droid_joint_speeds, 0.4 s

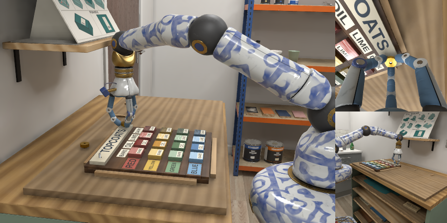R joints 3 58 -44 58 37 78 15, 613 -231 64, -1 1 -100, 57 -82 -2, 22, tips 0 -19 146, 17 9 146, -16 9 146. Torso joints 543. Base. Camera 338 812 418, 12 -95 -28, -99 -14 3

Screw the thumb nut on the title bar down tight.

[-0.11, 0.09, -0.29, 0.02, 0.26, 0.07, 2.11, 0.95, 0.000, 0.000, 0.000, 0.000, 0.000, 0.000, -0.003, -0.003, 0.000, 0.000, 0.000, 0.000, 0.000]
